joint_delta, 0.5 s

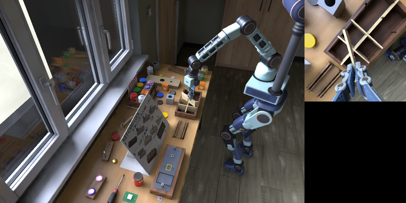R joints -52 38 -3 92 2 50 64, 380 409 161, 0 0 -100, -28 -96 0, 4. Torso joints 355. Base. Camera -166 1540 1214, 46 -59 -66, -80 -59 -3

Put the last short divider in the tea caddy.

R612457547582461468239496
